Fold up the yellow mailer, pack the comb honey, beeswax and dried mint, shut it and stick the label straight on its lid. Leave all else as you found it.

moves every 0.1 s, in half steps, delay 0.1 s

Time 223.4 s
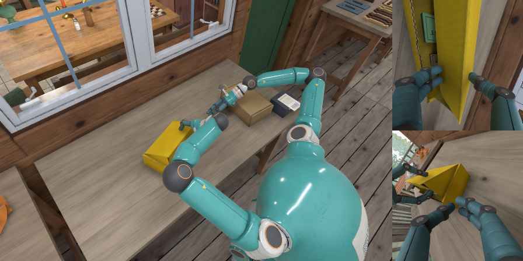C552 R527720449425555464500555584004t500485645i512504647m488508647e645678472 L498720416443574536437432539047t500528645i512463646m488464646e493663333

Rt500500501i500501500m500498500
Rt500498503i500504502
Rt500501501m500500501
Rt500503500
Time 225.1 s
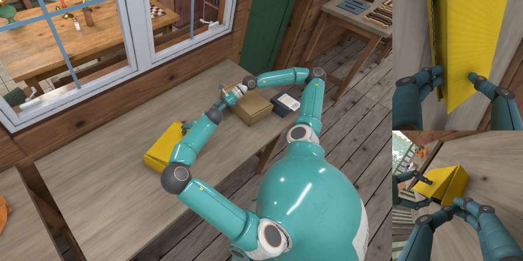C552 R527720449425555464500555584000t500494643i512501645m488502645e645678472 L502724414467592521422461549047t500529645i512464646m488465646e492667333

L500502500483500474500m500501500
Rt500499500i500501500 L500502500485500475500i500501500e504508515
L500504500485500475500t500496499i500502500m500502500
Rt500505498i500496498m500496498 L500504500488500479500i500501500
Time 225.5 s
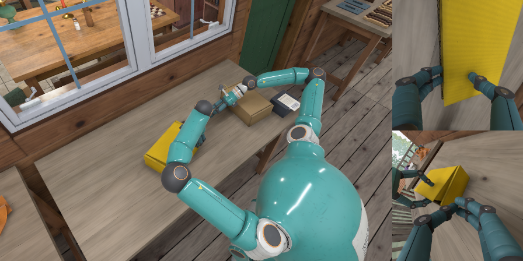C552 R527720449425555464500555584000t500492644i512503646m488503646e645678472 L503724413484598510417482552047t500528645i512464646m488464646e492669336

Rt500516491i500487493m500487493 L500506500491500482500t500497500m500501501
Rt500526484i500479488m500479488 L500506500493500488500t500498500
Rt500520488i500484491m500484491 L500506500493500490500t500499500i500500501
Rt500512493i500490495m500490495 Lt500504500
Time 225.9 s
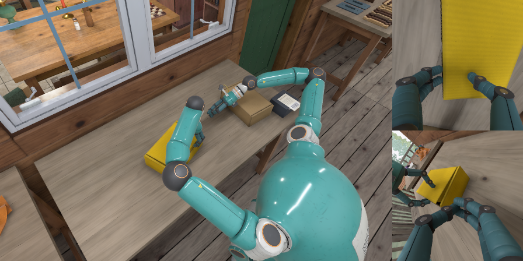C552 R527720449425555464500555584000t500498641i512500644m488500644e645678472 L503725413496600503415495553045t500527645i512465646m488465647e492672338

Rt500505497i500495498m500495498
Rt500499500i500501500m500500501
Rt500495502i500504502m500504502 Lt500505501i500504500m500503500
Rt500495501i500503501
Rt500496501 Lt500505501
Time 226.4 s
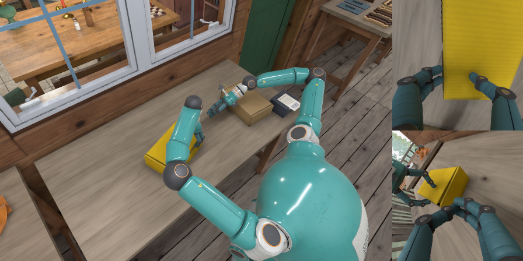C552 R527720449425555464500555584000t500495643i512502646m488502646e645678472 L503725413497600502415497553048t500531645i512466647m488466647e492672338

hold
Rt500502499i500499499m500498499 L500500500t500503500
Rt500514493i500489494m500488494
Rt500524485i500481489m500480488 L501500498
Rt500524485i500481489m500480488 Lt500499500
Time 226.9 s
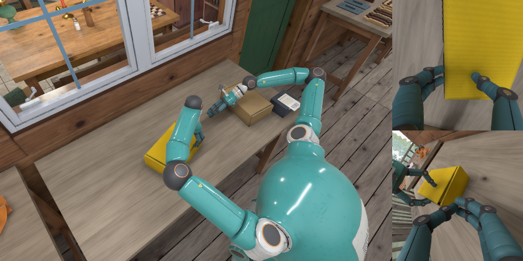C552 R527720449425555464500555584000t500495642i512501645m488501645e645678472 L503725413497600502415497553050t500535646i512468647m488468647e492672338

Rt500515491i500487493m500487493 Lt500498500
Rt500507496i500493496m500493496
Rt500501499i500498499m500498499
Rt500495502i500502501m500503501 Lt500499500
Rt500494503i500504502m500504502
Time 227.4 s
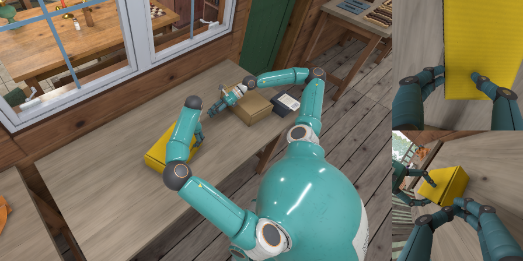C552 R527720449425555464500555584000t500496641i512501645m488501645e645678472 L503725413497600502415497553049t500534646i512468647m488468647e492672338

hold
hold
Rt500497501 L502502501
Rt500503499i500497499m500497499 L502508501497500496500
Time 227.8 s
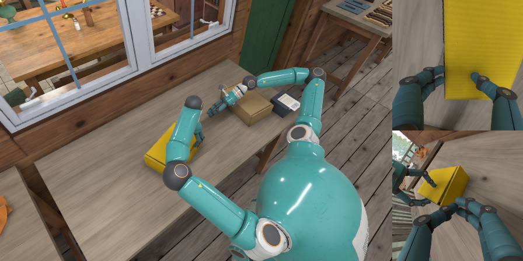C552 R527720449425555464500555584000t500492643i512504646m488504646e645678472 L503725413497600502415497553048t500534646i512468647m488468647e492672338

Rt500515492i500488494m500488494 L500512500494500493500t500499500
Rt500525485i500479488m500479488 L500514500495500491500t500498499
Rt500523485 L500514500495500491500
Rt500515491i500487493m500487493 L500512500494500493500
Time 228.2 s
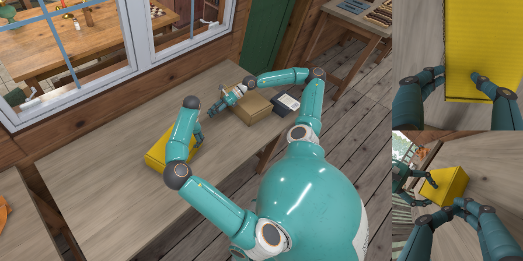C552 R527720449425555464500555584000t500499640i512500644m488499644e645678472 L503727413502600499415503553048t500533645i512468647m488468647e492674340

Rt500507495i500493496m500493496
Rt500501499i500498499m500498499
Rt500496501i500503501m500503501 L501512498499500497500t500499501
Rt500494503i500504502m500504502
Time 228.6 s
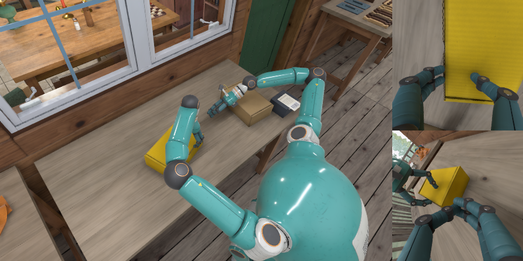C552 R527720449425555464500555584000t500496641i512501645m488501645e645678472 L503727413503600498415504553047t500533645i512468647m488468647e493674340

hold
R504498506498502499500t500494502i500504501m500504501 L501506498t500493501i500506500m500506500
R513494519494508499500t500489502i500511502m500511502 L501492498t500496501
R526490534489516499500t500483501i500519501m500519501 L499476497498500499500t500496501i500506500m500506500
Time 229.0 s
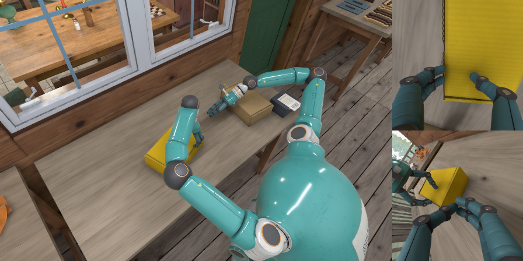C552 R528720451424554464502557582000t500489644i512506646m488506647e647677471 L503727413504600498415504553040t500529646i512472647m488472647e493674340

R540484547485524499500t500483502i500520501m500520501 L498456495500498500500t500495500i500506500m500506500
R549480556480528500500i500514500m500514500 L493452477502494501500t500492498i500506498m500506498
R549478561480528500500t500495501 L484466444500486500500t500497500i500503500m500503500
R547482560480528500500t500499500 L476484418499480497500t500499500i500501500m500501500
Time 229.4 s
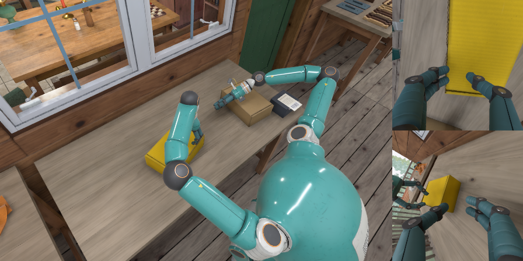C552 R538716462418550473517567572034t500473645i512525647m488525647e657669463 L502718407503600498413504549028t500523645i512478646m488478646e491670334

R547486560478528499500 L473492408499476497500
R549492561479528497500i500500499 L474494404499476497500
R549498561481530498500m500499499 L474492404499476497500
R547500560480530500500t500501500i500499499 L473492403499476497500
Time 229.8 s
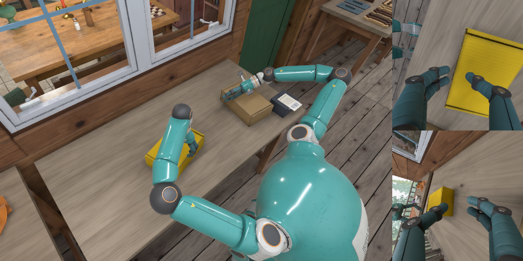C552 R548714476414548483532577556035t500474645i512525647m488525647e665666456 L496716386505600499405505532029t500524645i512477647m488477647e484669313

R548502562480528500500i500499500 L473494401499476497500e491496401
R548502562481528498500 L473494401497476496500e499492402
R547502560481530498500 L474492404497478496500
R547504560479530497500 L473492403499476497500
